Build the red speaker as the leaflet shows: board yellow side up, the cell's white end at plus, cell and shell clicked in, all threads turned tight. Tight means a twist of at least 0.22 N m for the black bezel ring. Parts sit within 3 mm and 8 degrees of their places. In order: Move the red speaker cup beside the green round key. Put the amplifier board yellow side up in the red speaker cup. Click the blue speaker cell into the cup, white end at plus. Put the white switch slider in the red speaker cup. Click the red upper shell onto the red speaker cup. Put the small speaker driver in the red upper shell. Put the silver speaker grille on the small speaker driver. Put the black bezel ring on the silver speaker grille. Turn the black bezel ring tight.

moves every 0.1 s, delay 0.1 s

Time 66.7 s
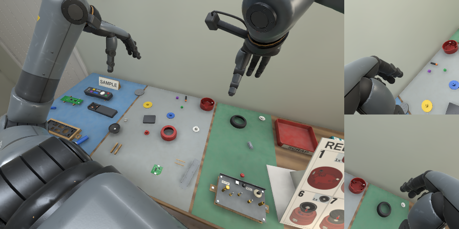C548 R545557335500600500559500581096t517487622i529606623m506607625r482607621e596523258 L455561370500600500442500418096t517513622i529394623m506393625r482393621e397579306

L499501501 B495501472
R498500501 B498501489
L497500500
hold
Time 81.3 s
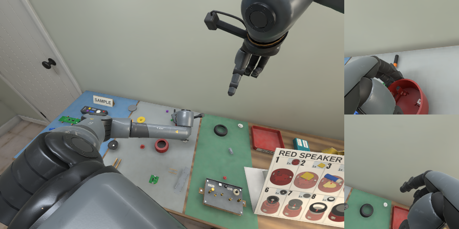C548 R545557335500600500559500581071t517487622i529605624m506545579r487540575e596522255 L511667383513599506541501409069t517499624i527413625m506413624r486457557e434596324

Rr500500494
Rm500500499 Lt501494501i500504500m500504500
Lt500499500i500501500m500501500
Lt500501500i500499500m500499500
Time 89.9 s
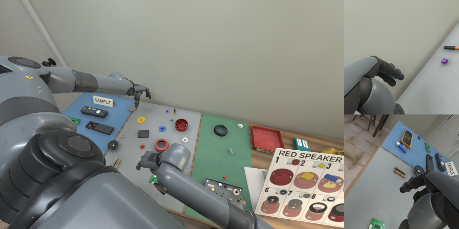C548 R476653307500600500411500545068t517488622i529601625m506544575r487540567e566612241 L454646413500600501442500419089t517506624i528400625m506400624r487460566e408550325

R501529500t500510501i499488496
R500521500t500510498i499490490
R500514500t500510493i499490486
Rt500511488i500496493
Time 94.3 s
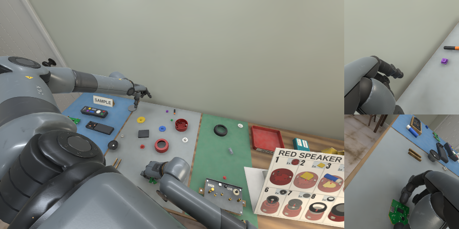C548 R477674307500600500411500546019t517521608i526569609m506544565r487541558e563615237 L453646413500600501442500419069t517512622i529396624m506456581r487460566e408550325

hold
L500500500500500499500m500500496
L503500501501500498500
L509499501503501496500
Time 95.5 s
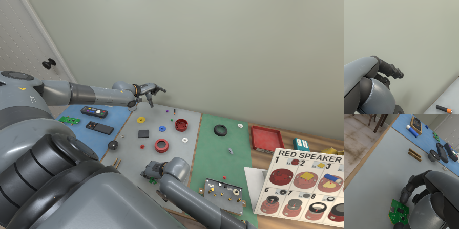C548 R477674307500600500411500546019t517521608i526569609m506544565r487541558e563616236 L479634407546587518445543429070t516513622i529396624m506456575r487460566e403556320

L532456460505513470500e487510484
L525451454504515470500e487507483
L518449450502518471500e488505483
L510450446501519473500e488505482
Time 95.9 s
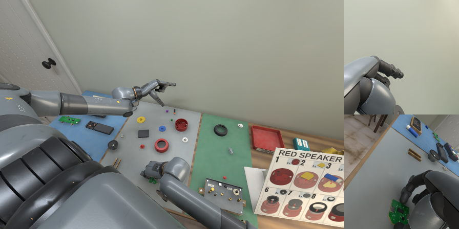C548 R477674307500600500411500546019t517521608i526569609m506544565r487541558e563616236 L493613389580559510456569443070t516513622i529396624m506456575r487460566e397559313

L503454445501520476500e488502482
L498458447501520480500e490502484
L495463451500519483500e491500485
L492470458500517486500e493499488
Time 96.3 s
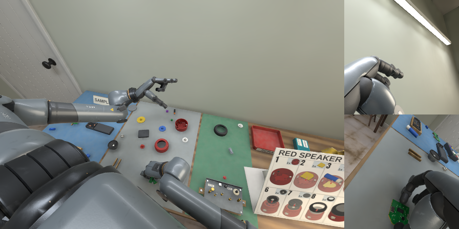C548 R477674307500600500411500546019t517522608i526569609m506544565r487541558e563616237 L494593365594531485466582455070t516513622i529396624m506456575r487460566e392560306

L491477465500515490500e495500491
L493483474499512493500e496501492
L495490483499508496500
L498496492500504498500
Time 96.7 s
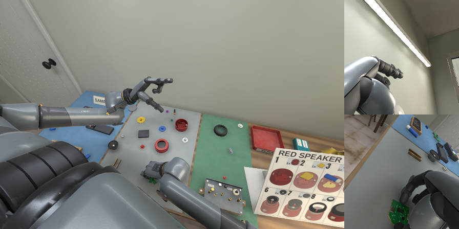C548 R477674307500600500411500546019t517522608i526569609m506544565r487541558e563616237 L491584351593519467469586460070t516513622i529396624m506456575r487460566e389559301

hold
hold
hold
R500501500 Li500501500
R500495500 Lt500494502i499506501
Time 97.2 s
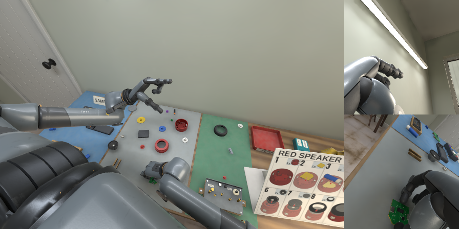C548 R477674307500600500411499546019t517522608i526569609m506544565r487541558e563616237 L491583350592518465469587461070t516513622i529396624m506456575r487460566e389559300

R500487500 Lt500489502i499511501
R501479500 Lt500488501i499509499
R503474501499501501500 Lt500488500i499506498
R510470505496504505500 Lt500490500i499506499
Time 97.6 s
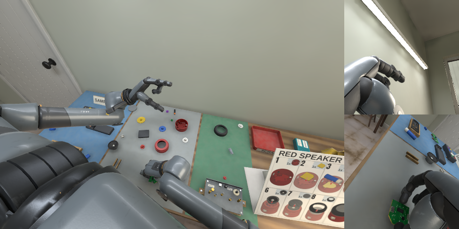C548 R477669307500600500411500546019t517522608i526570609m506544565r487541558e564615237 L491583350592518465469587461054t517503624i528408626m506456575r487460566e389559300

R517467509493508510500 Lt500488500i499510500
R525465514489513516500 Lt500487500i499513500
R530463517486517520500 Lt500489500i499512500
R532463517484519523500 Lt500491500i499512500
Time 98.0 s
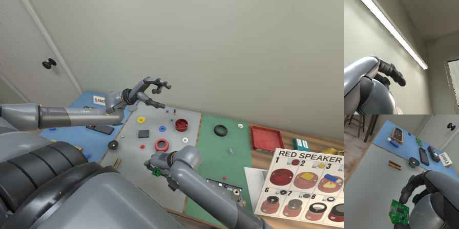C548 R484655310485599492418492557019t517522608i526570609m506544565r487541558e570614235 L491583350592518465469587461036t517490624i527418625m506456575r487460566e389559300

R531464516484520525500 Lt500492500i499511500
R530465515483520525500 Lt500493500i499505500
R530466514483521525500 Lt500492500i500504500
R529466514483521525500 Lt500498499i499506499
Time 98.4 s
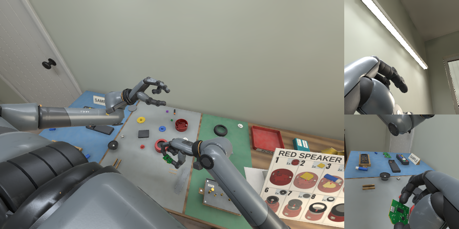C548 R496639317447583480443483581019t517522608i526570609m506544565r487541558e574615228 L491583350592518465469587461019t517479624i525431625m506456575r487460566e389559300

R529467513483521525500 Lt500499500i500502500
R529467513483521525500 Lt500499500i500502500
R528467512483521525500 L503501498t501492499i500505499m500500498r500500499
R527467512483520525500 L522504491t500498500i500499500m500499500r500500501
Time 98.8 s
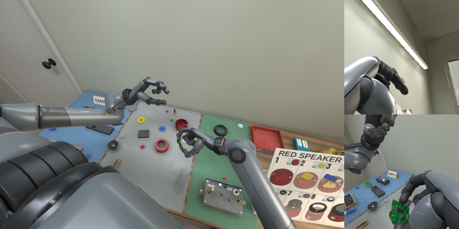C548 R507623323415551485478491597019t517522608i526570609m506544565r487541558e573618220 L491583350592518465469587461014t517476624i525434625m506456575r487460566e389559300

R526467512483520526500 L541507485m500500501
R527467512483521526500 L547508483m500500501r500500501
R526467511484521525500e486507486 L542508484500500500500
R523468510484520523500e490505489 L535506487
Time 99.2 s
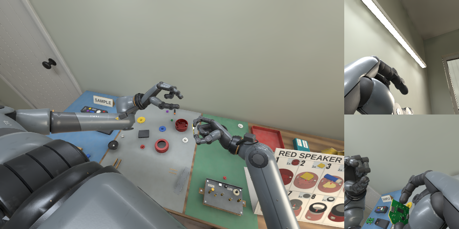C548 R518607329401514506508513599019t517522608i526570609m506544565r487541558e567621213 L504586344592517465469587461012t517474623i525434625m506456575r487460567e392567303

R520471509485518521500e493503492 L529505489
R515478507489514517500e498501495 L520504492
R510486505493509512500e497502497 L513503495
R505493502497504506500 L507501497
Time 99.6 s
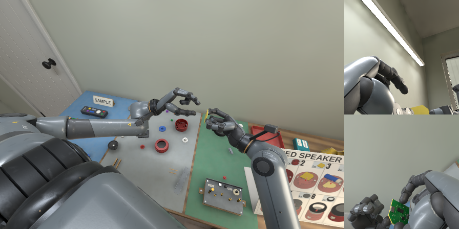C548 R528594333406488532525537589019t517522608i526570609m506544565r487541558e565622210 L517588340592517465469587461013t517474624i525434625m506456575r487460567e396576305

hold
hold
hold
R500500500
hold
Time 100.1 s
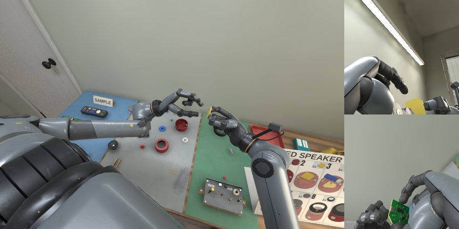C548 R529592334408484535526541587019t517522608i526570609m506544565r487541558e564623210 L519588339592517465469587461013t517474624i525434625m506456575r487460567e397577305

L503501500
L509503498501498501500
L513503497
L513502496501498501500
L511502497
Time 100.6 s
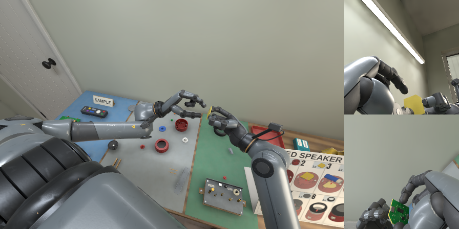C548 R529592334408484535526541587019t517522608i526570609m506544565r487541558e564623210 L522589338593518467469587461013t517474624i525434625m506456575r487460567e398580305

L508502497501499500500
L506502498
L504501499
L502500499
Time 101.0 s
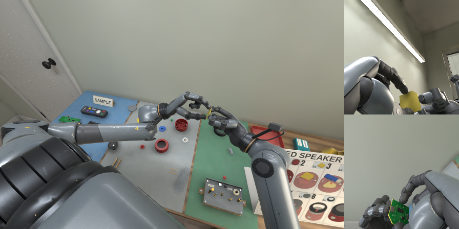C548 R529592334408484535526541587019t517522608i526570609m506544565r487541558e564623210 L526590337593519469469587462013t517474624i525434625m506456575r487460567e400583305

hold
L501500499
Lt500496500i500502500
Lt500494500i500504500
hold
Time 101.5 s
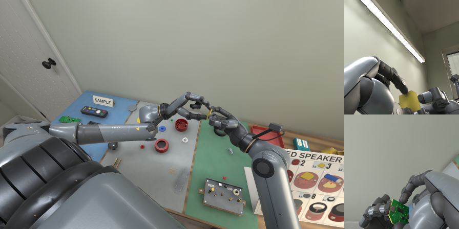C548 R529592334408484535526541587019t517522608i526570609m506544565r487541558e564623210 L526590337593519469469587462012t517474624i525434625m506456575r487460567e400584305

Lt500494500i499505500
Lt500494500i500500499
Li500499500
Lt500494500i500499500
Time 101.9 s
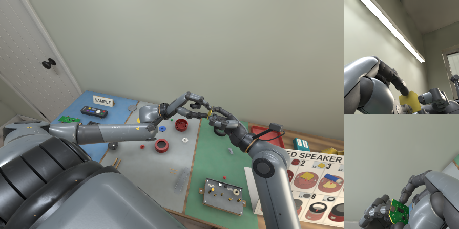C548 R529592334408484535526541587018t517522607i526570609m506544565r487541558e564623210 L526590337593519469469587462005t516468624i525436625m506456575r487460567e400584305

Lt501496498i500505499r500500499
Lt501494497i499509498m500500497r500500497
hold
Rt501502500i500494497r500501499 Lm500500497r500500497
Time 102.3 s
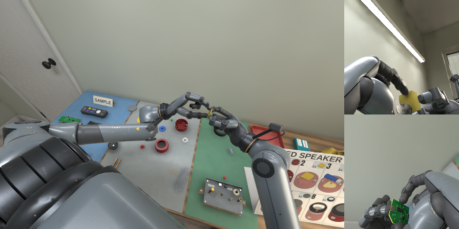C548 R529592334408484535526541587018t517522607i526570609m506544565r487541558e564623210 L526590337593519469469587462005t516468623i525436625m506456573r487460565e400583305

Lm500500497r500500497
Lm500500497r500500497
hold
Lm500500497r500500497
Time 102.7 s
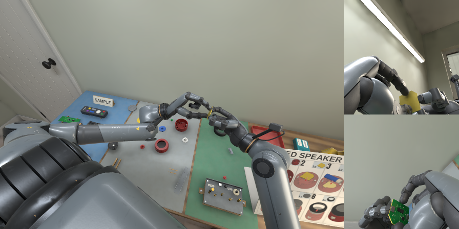C548 R529592334408484535526541587019t517522608i526569609m506544565r487542558e564623210 L526590337593519469469587462005t517468623i525436625m506456569r487460562e400584305

Ri500496499
Rt500501500i500499500
Rt500499500i500501500 Lm500500497r500499498
Rt500498500
Rt500497500i500502500
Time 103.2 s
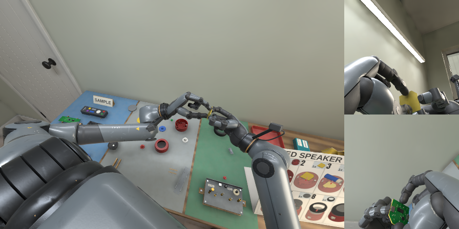C548 R529592334408484535526541587019t517522608i526570609m506544565r487542557e564623210 L526590337593519469469587462005t517468623i525436625m506456567r487460559e400584305

Rt500497500i500503500
Rt500496500i500504500
Rt500498500m500500504r500499503
Ri500502500m500500506r500499505 Lt500498500r500499500
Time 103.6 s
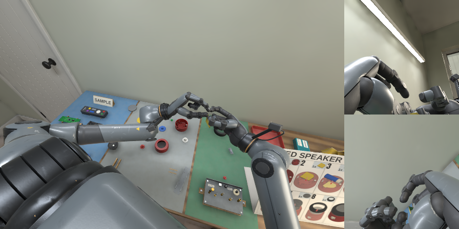C548 R529592334408484535526541587024t517518608i526573609m506544565r487542557e564623210 L527590337593519469469587462000t517463622i524443623m506456565r487459558e400584305

Rm500500506r500499505 Lt499505502i500497502m500500510r500501509
Rm500500506r500499506 Lt499502502i500499502
Lt500500502i500500502
Lt500497501i500504500
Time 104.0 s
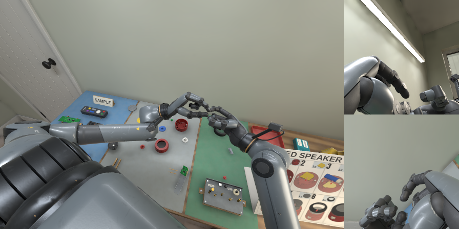C548 R529592334408484535526541587026t517517608i527575609m506544572r487541563e564623210 L527590337593519469469587462000t517464623i525442625m506457572r487460564e400584305

R501500499m500500501r500500502 Lt500495500i499506500
Lt500495500i499506500
Lt500495498i499505498m500500499r500500499
Lt501492498i500508497m500500497r500500497
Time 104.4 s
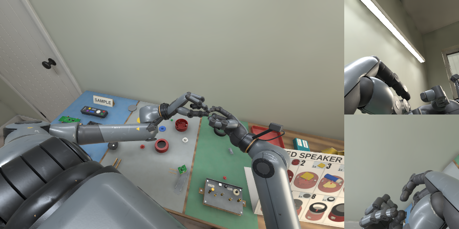C548 R529592334408484535526541587026t517517608i527575609m506544574r487540567e564623210 L527590337593519469469587462000t517460624i524446626m506456575r487460567e400584305

R505501498 L492498503t501494498i500506497
R515502494 L475495508t501501499i501495500m500500499r500500499
R520502492502497498500t500498500i500503500 L461492512t501510500i502484502m500500502r500500502
R516500492506491495500 L457491513t501514500i502483500m500500503
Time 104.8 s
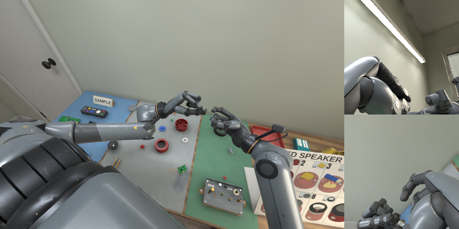C548 R532592333408484535526541587026t517517608i527575609m506544574r487540567e565622208 L522589339593519469469587462000t516460624i524450625m506456572r487460564e397580304

R509496495510485490500 L457491514i501487500
R501492498514479485500 L457492515
R495490500516476480500 L458492515
R492491500517475476500 L459492514
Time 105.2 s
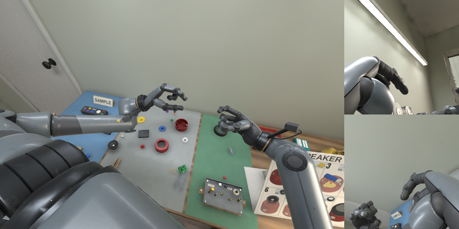C548 R536591330401494514512526596029t517515608i527577609m506544574r487540567e578617213 L503586345593520469469587462012t517473624i525434625m506456575r487460566e390566301

R490493499517476474500 L465493512
R489494498518477473500 L474495508
R489495498518478472500 L485497505
R489496498517479471500 L494498502
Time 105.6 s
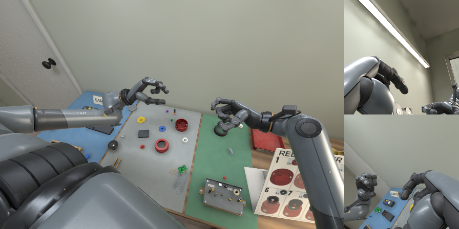C548 R532589328407532482481502598029t517515608i527577609m506544574r487540567e588607228 L489583350593520469469587462013t517474624i525433625m506456575r487460566e388559297

R489497498517479472500
R488496497517478472500
R487496496517478472500
R487496496517479472500
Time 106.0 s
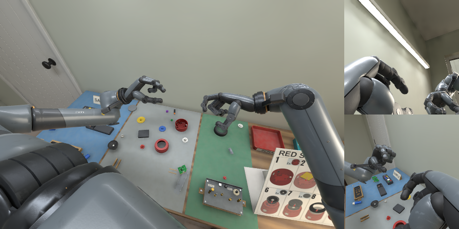C548 R528589327438572469449493586029t517515608i527577609m506544574r487540567e593594242 L487582350593519469469587462013t517474624i525433625m506456575r487460566e387558297

R487497495517479472500
R487498495517478472500
R486499494517478472500
R486499494517478473500
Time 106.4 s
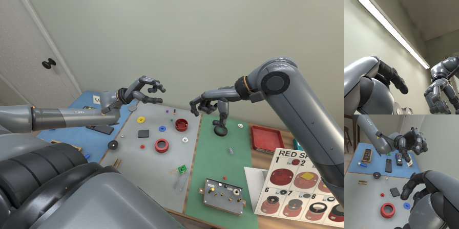C548 R524589325484596478423502564029t517515608i527577609m506544574r487540567e594582253 L487582350593519469469587462013t517474624i525433625m506456575r487460566e387558297

R486500493517478473500
R487502493517479473500
R488508493514480476500
R490519494509483483500
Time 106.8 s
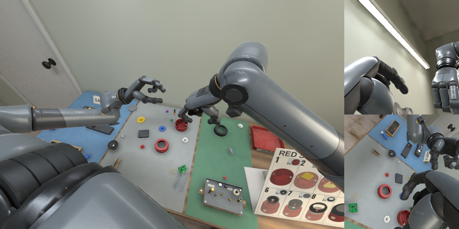C548 R520589324528596505411524540029t517515608i527577609m506544574r487540567e592571261 L487582350593519469469587462013t517474624i525433625m506456575r487460566e388558297

R491533495502486490500
R492546497495489497500
R493556498490492501500
R493560498489494504500
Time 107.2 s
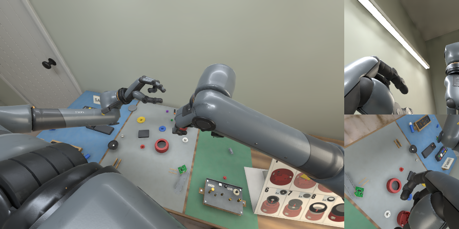C548 R516602322542589517410538521029t517515608i527577609m506544574r487540567e589571263 L487582350593519469469587462013t517474624i525433625m506456575r487460566e388558297

R492560497488494504500
R492560497488493504500
R492560498488493504500
R492561498488494504500
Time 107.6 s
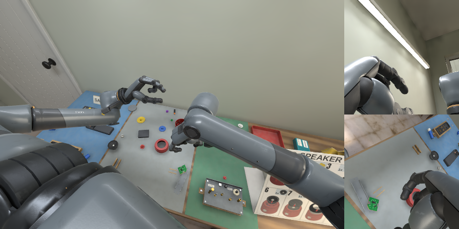C548 R513629321536593504407536505029t517515608i527577609m506544574r487540567e584581262 L487582350593519469469587462013t517474624i525433625m506456575r487460566e387558297

R492559498489494504500
R493556498490494504500
R494548498491495504500
R495535498493496503500
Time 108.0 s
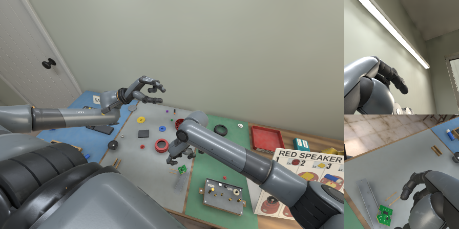C548 R510654320531595491405530490029t517515608i527577609m506544574r487540567e573589263 L487582350593519469469587462013t517474624i525433625m506456575r487460566e387558297

R497520499
R499508499499499501500
hold
R501499500500500500500
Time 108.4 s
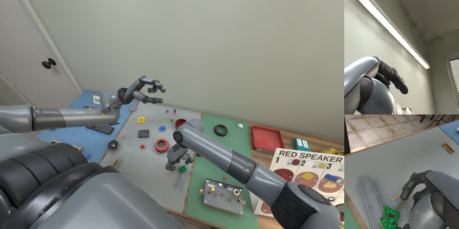C548 R508665319529595485405527484029t517515608i527577609m506544574r487540567e567592263 L487582350593519469469587462013t517474624i525433625m506456575r487460566e388558297

hold
R501503500
R503509499
R505513498500501500500
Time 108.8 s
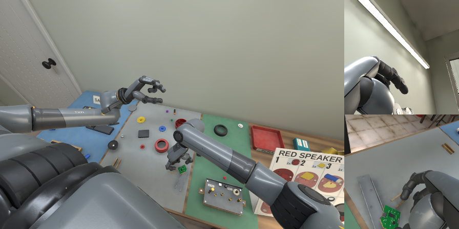C548 R508665319529595485405527484029t517515608i527577609m506544574r487540567e566592263 L487582350593519469469587462013t517474624i525433625m506456575r487460566e387558297

R505513498
R504511498
R503509498
R502506499
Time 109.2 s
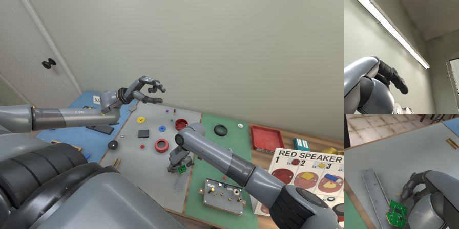C548 R510671318529595485405527485029t517515608i527577609m506544574r487540567e566594262 L487582350593519469469587462013t517474624i525433625m506456575r487460566e387558297

hold
R501502500
R501502500500500499500t501502499i500499501
Rt501505499i500496501
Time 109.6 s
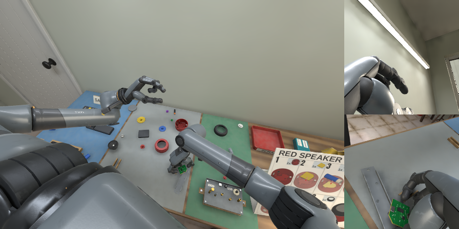C548 R511672318528595485405526485029t517515608i527577608m506544574r487540567e566594262 L487582350593519469469587462013t517474624i525433625m506456575r487460566e388558297

Rt500505500
Rt500505500i500496501 L500500500
Ri500496501
Ri500496501
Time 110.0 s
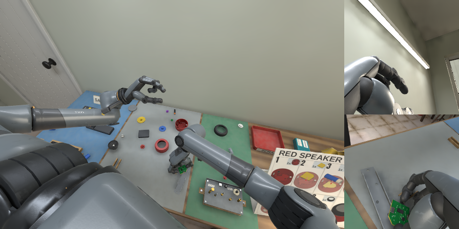C548 R510672318529595485405527485022t517520608i526573608m506544574r487540567e566594262 L487582350593519469469587462013t517474624i525433625m506456575r487460566e388558297

Rt500502500i500496500
Rt500502500i500495500
Rt500503500i500495500
Rt500499500i500499500
Rt500502499i500497499m500500498r500500498
Rm500500497r500500497
Rt501504499i500496499
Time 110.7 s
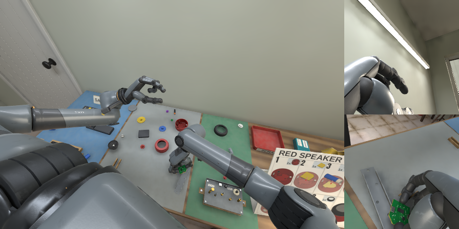C548 R510672318529595485405527485019t517522608i526570609m506544574r487540567e566594262 L487582350593519469469587462013t517474624i525433625m506456575r487460566e388558297

Rm500500497r500500497
Rm500500497r500500497
Rm500500497
Rm500500497r500500497
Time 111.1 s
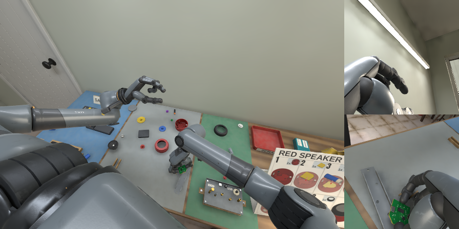C548 R510672318529595485405527485019t517522608i526570608m506544570r487540563e566594262 L487582350593519469469587462013t517474624i525433625m506456575r487460566e388558297

R503500501
R503494501m500500497r500501497
R502486501
R500479500t500502499i500497499r500501499
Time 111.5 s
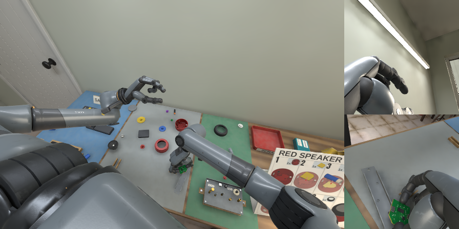C548 R511671318529594485405527485018t517522608i526570609m506544567r487541560e566594262 L487582350593519469469587462013t517474624i525433625m506456575r487460566e388558297

R500474500499502501500m500500501r500501501
R502469501495507504500m500500502r500500502
R503465503491512508500
R506462505487519512500m500500502
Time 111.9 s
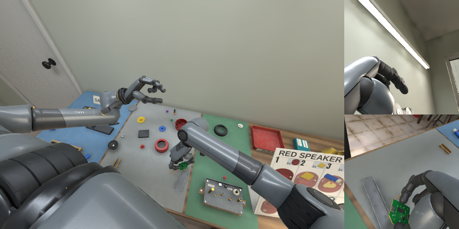C548 R511660318526595481404524489018t517522608i526570609m506544567r487542559e571592262 L487582350593519469469587462013t517474624i525433625m506456575r487460566e388558297

R507460506484524516500e516498493
R508459506482527518500
R509459506481527518500t501503499i500496499m500500499
R509460505480527518500r500500499
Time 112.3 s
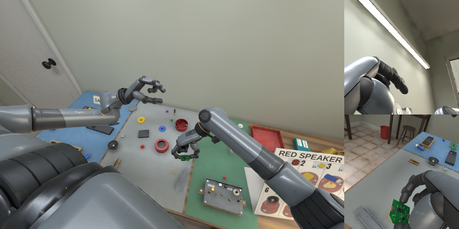C548 R512643320495590458402503519018t517522608i526570609m506544569r487541560e577591259 L487583350593519469469587462013t517474624i525433625m506456575r487460566e387558297

R509460504480528518500t501504499m500500498
R508460503481528518500t500504499m500501498r500501498
R508461503481528518500
R508461502481528519500e517514467
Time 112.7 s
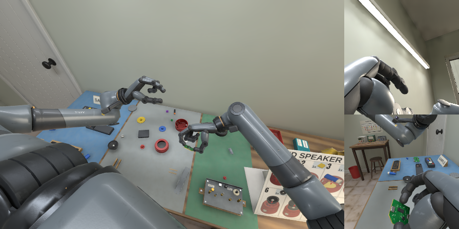C548 R515625321453569446419489557018t517522608i526570609m506544567r487542559e584596250 L487583350593519469469587462013t517474624i525433625m506456575r487460566e388558297

R508461502481528519500 L502500499
R507461501480528519500 L518503494499501500500
R506462501480528519500 L537507488499502499500
R508466502481528518500 L544508486499502499500
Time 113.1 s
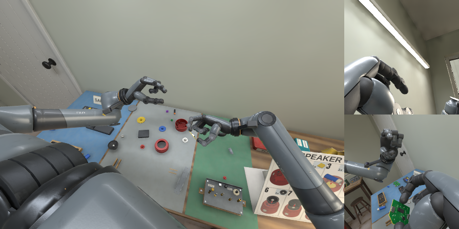C548 R517607323417538459452492588019t517522608i526570609m506545566r487542558e591601235 L490583349593519468469587462013t517474624i525433625m506456575r487460566e388559298

R510473504481528518500 L542508486499502500500
R514482508481528519500 L537507487
R517491512481528519500 L531506489
R518496514482527517500 L526505490
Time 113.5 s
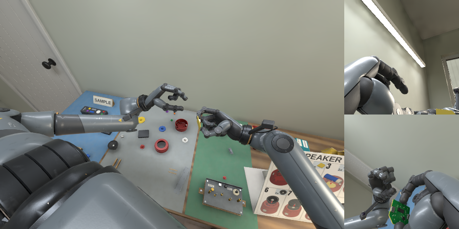C548 R521594326400505492492511599019t517522608i526570609m506545566r487542558e594605219 L507586343592517465469587461013t517474624i525433625m506456575r487460566e392570303

R516498513484524516500e494509480 L522504492
R512499510488519513500e480520485 L517503494
R508500508491513509500e473523490 L511502495
R505500505495508505500e480516495 L505501497
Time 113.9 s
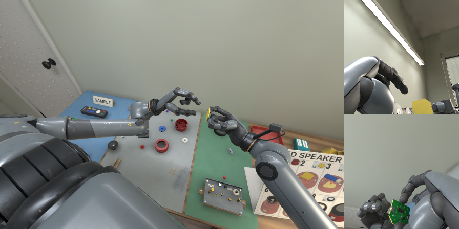C548 R528591332405484527521534592019t517522608i526570609m506545566r487542558e592608211 L517588340592517465469587461013t517474624i525433625m506456575r487460566e396577305

Rt501503499e491507498
Rt501502499i500497499m500499501r500499501
Rm500499502r500499502
L501500500
